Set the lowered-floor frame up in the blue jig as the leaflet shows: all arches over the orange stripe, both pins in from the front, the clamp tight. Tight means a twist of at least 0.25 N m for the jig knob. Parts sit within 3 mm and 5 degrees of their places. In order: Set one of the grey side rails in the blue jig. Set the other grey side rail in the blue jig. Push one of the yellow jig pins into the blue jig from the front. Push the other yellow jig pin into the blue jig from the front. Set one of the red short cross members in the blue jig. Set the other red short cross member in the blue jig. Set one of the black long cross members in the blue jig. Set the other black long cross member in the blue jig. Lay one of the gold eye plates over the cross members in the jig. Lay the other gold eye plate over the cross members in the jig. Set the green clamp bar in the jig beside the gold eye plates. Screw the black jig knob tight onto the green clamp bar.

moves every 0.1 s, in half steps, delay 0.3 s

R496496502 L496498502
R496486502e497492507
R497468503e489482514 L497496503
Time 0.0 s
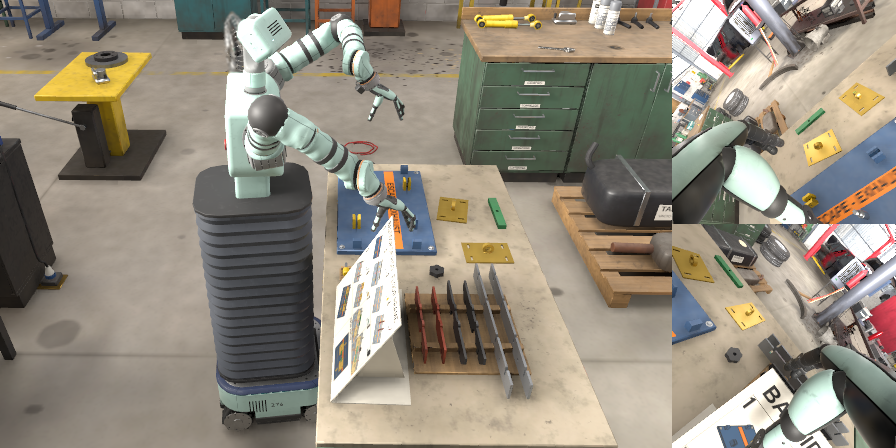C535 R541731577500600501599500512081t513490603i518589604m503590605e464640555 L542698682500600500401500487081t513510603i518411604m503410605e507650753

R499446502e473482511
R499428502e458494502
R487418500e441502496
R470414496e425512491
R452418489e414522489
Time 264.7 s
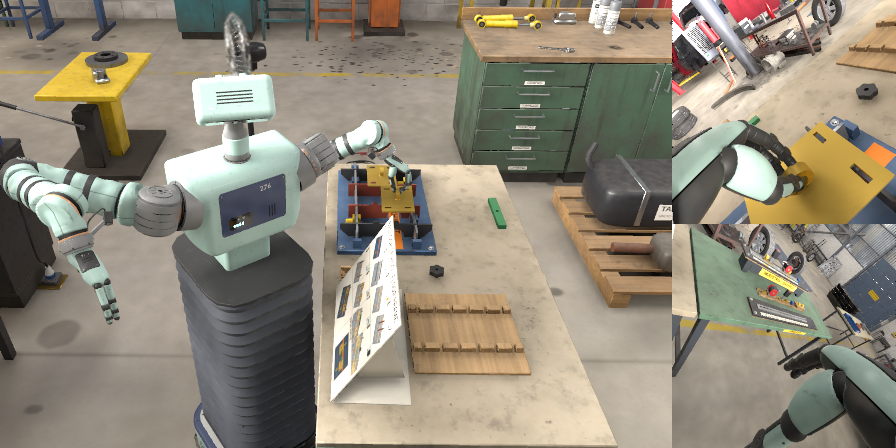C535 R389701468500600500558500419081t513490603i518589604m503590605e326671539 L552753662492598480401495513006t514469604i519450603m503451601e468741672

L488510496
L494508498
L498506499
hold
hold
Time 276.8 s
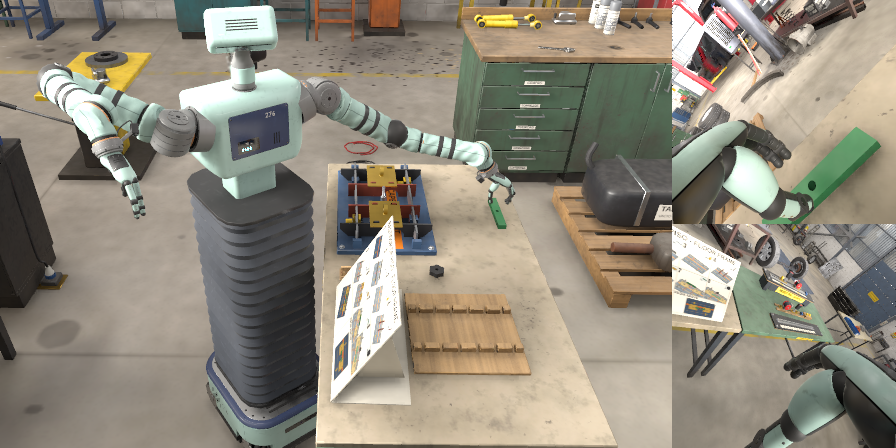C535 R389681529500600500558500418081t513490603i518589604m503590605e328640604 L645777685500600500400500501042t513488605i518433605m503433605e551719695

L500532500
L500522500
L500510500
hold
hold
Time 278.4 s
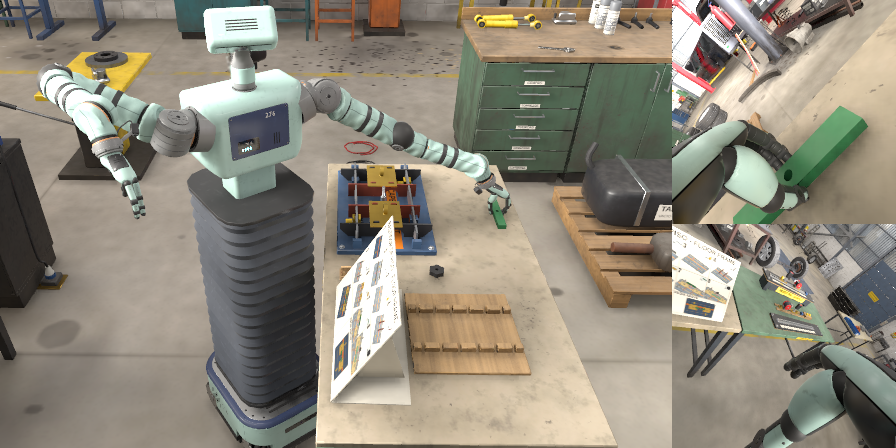C535 R389681529500600500558500418081t513490603i518589604m503590605e328640604 L645789685500600500400500502025t513480605i518442606m503442606e555716686

L498496499t504462480i499527488m500515494
Lt504463481
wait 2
L500484500
L500472500
L498456499
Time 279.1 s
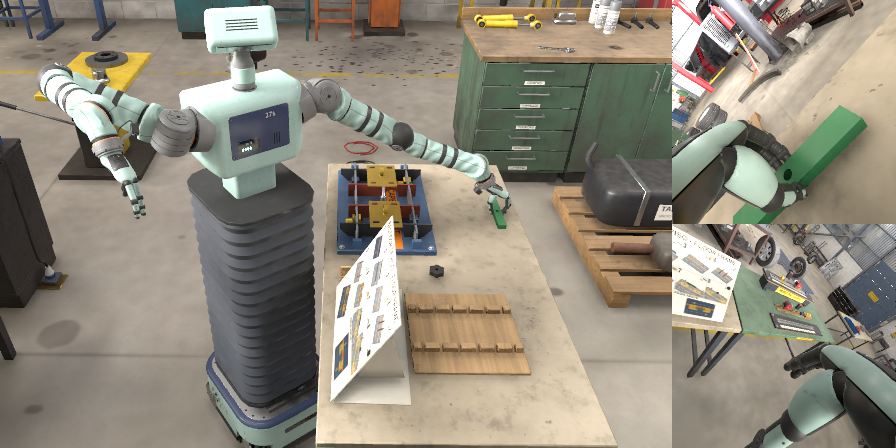C535 R389681529500600500558500418081t513490603i518589604m503590605e328640604 L645789685500600500400500502021t513477605i518443605m503443605e555716686

L497446500
L497430500
L496420499
L496412499
L496408499500504500500
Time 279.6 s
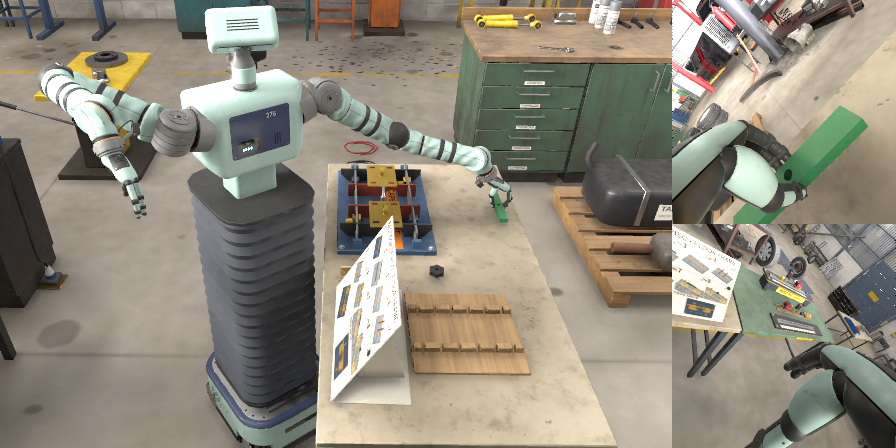C535 R390681529500600500558500418081t513490603i518589604m503590605e328640604 L645781685500600500400500502021t513477605i518443605m503443605e551719693

L483418499500516500500
L466438501499528502500
L459458503499534502500
L458474502500536500500
L458486502500538500500
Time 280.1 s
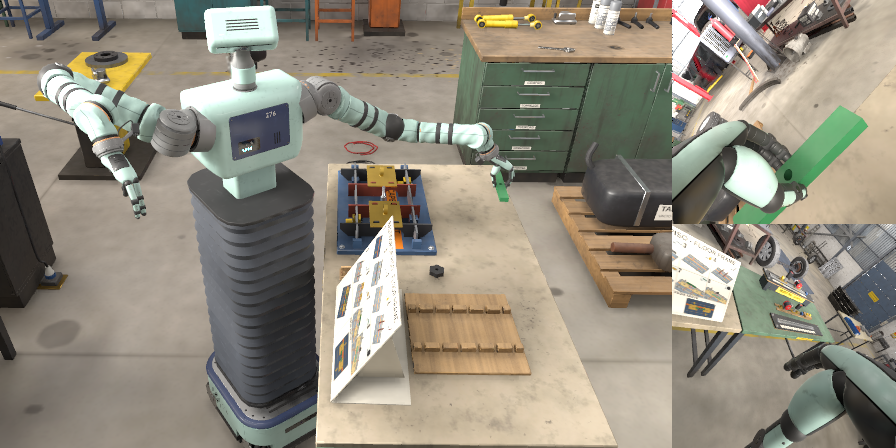C535 R390681529500600500558500418081t513490603i518589604m503590605e328640604 L643760685500600501400500510021t513477605i518443605m503443605e548717703

L458492502499538502500
L458492502499536502500
L459492500499536502500
L459492500500538500500
L458492502498538499500
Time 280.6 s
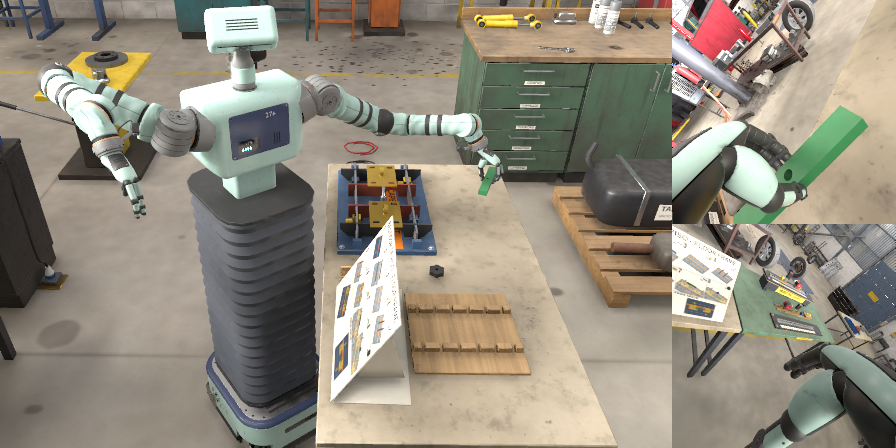C535 R389681529500600500558500418081t513490603i518589604m503590605e328640604 L632757686500600501408500540021t513477605i518443605m503443605e541717714

L456492500497536500500
L459494500499536502500
L459492500500536500500
L459492500500536500500
L459492500499538502500
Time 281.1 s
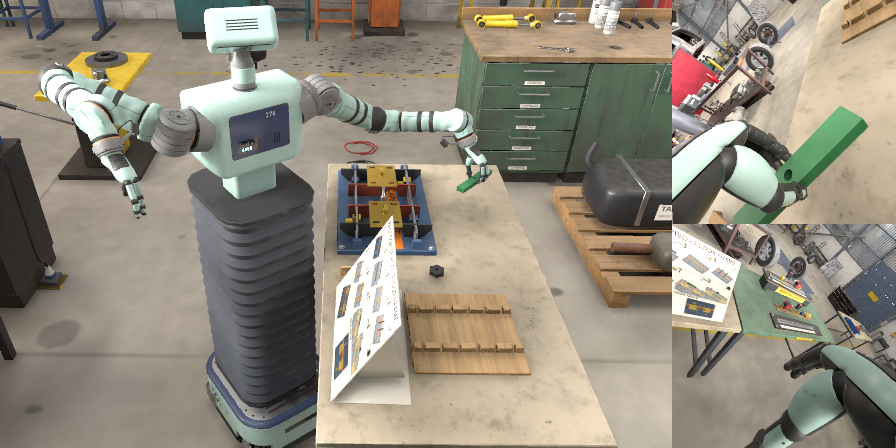C535 R389681529500600500558500418081t513490603i518589604m503590605e328640604 L621756687501600500427500569021t513477605i518443605m503443605e535718721

L458492502499538502500
L459492500500536500500
L459494500500536500500
L459494500499536502500
L459492500499536502500
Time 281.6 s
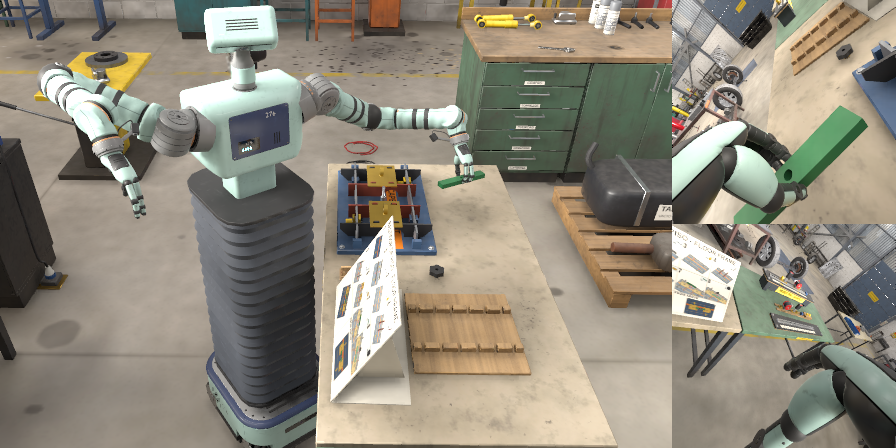C535 R389681529500600500558500418081t513490603i518589604m503590605e328640604 L609756687501600500459500591021t513477605i518443605m503443605e532717725

L459492500500536500500
L459492500500536500500
L459494500499538502500
L459494500499538502500e496496505
L459492500500536500500
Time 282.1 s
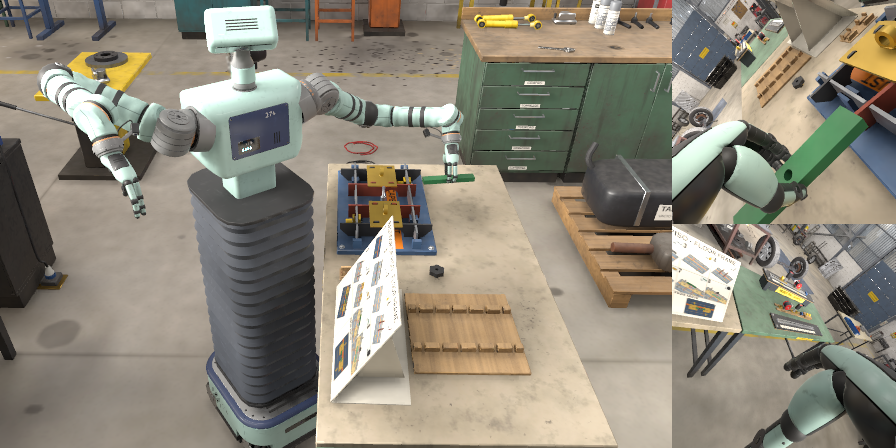C535 R389681529500600500558500418081t513490603i518589604m503590605e328640604 L598756688501600500492500600021t513477605i518443605m503443605e529716728

L459492500500536500500
L459492500500536503500
L459494500500536503500
L460494499499536502500
L459492500499536502500
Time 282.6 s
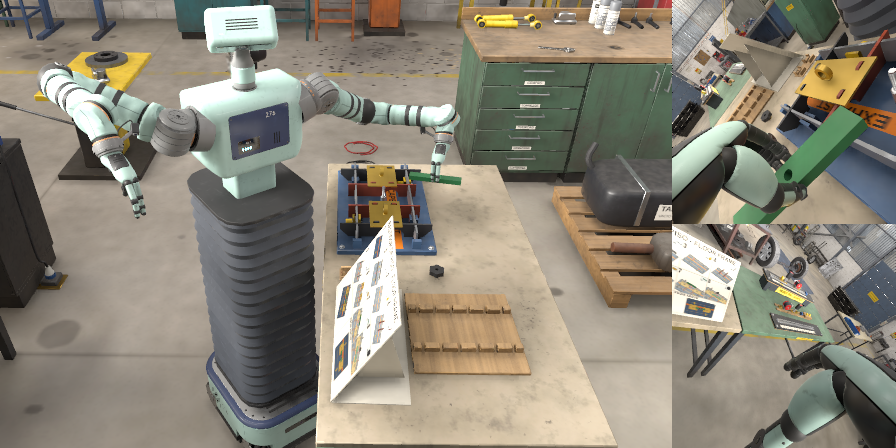C535 R389681529500600500558500418081t513490603i518589604m503590605e328640604 L586756689501600500527499596022t513477605i518443605m503443605e527715731

L459492500500536500500
L459494500500538500500
L459494500499538502500
L459492500499536502500
L460492499499536502500t506462480
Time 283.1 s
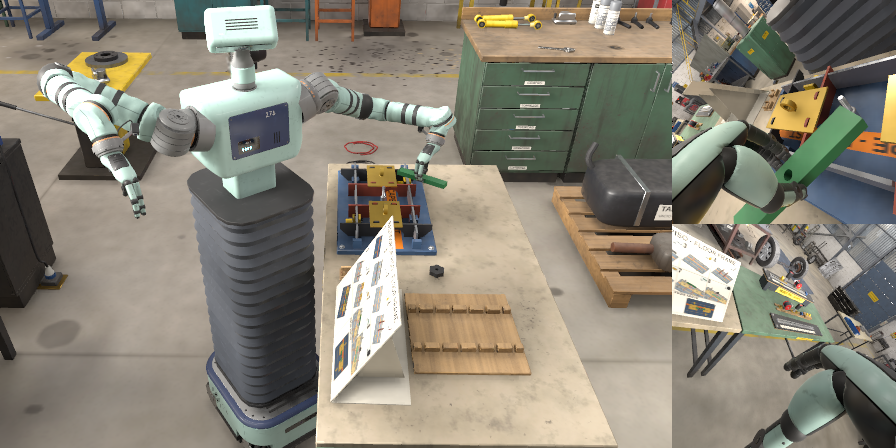C535 R389681529500600500558500418081t513490603i518589604m503590605e328640604 L575756689501600501558499582021t513477605i518443605m503443605e525711734

L460494499499536502500e495494506
L459494500500536500500
L459494500500536500500
L459492500500536503500
L460492499499536502500
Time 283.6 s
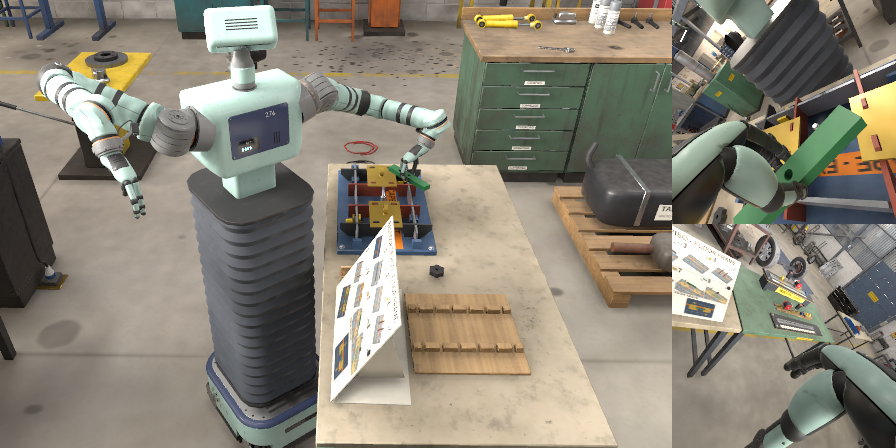C535 R389681529500600500558500418081t513490603i518589604m503590605e328640604 L565755690501600500580500560021t514477605i518443605m503443605e524709736

L462494500500536500500
L462494500500536500500
L462496500500532503500e501480508
L467500499500528503500e502482507
L473502499500524500500t503462481e499492504
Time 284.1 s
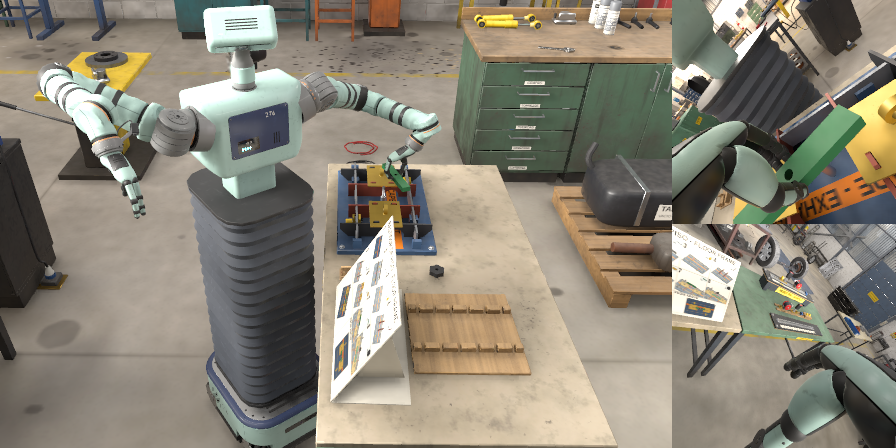C535 R389681529500600500558500418081t513490603i518589604m503590605e328640604 L553755690501600500597499525021t514477605i518443605m503443605e522705739

L477506500500520500500e496502502
L483512499499514502500e497510497
L490514497500510500500e498512496
L495506496e501506496
L498498499
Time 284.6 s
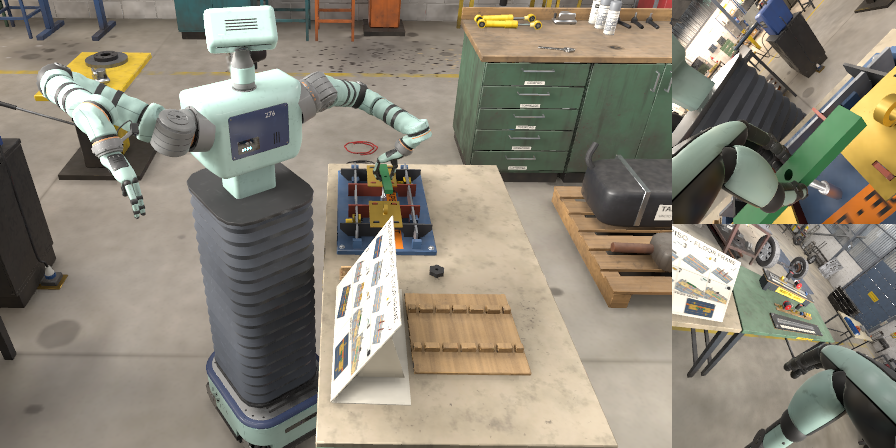C535 R389681529500600500558500418081t513490603i518589604m503590605e328640604 L546757691501600500600499503021t514477605i518443605m503443605e521703740

hold
hold
L500500497
L500508497500502500500
L501508498
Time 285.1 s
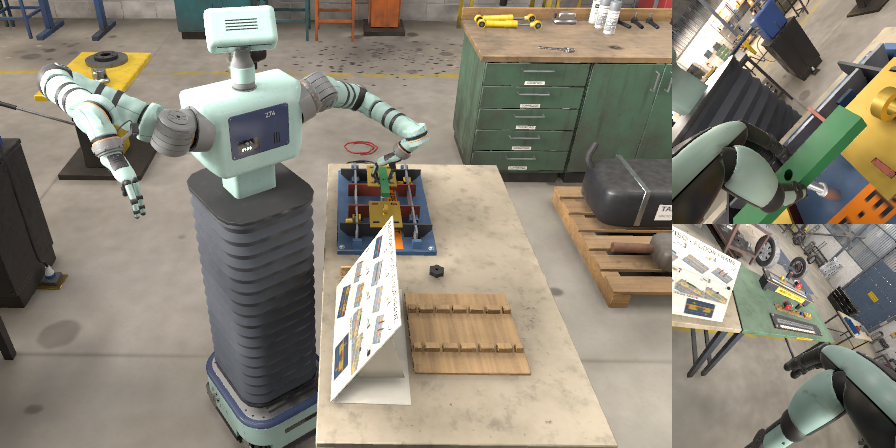C535 R389681529500600500558500418081t513490603i518589604m503590605e328640604 L544760691501600500600499498021t513477605i518444605m503443605e520705740

L501508498
L500510497
L498512499
L498514499
L500516497
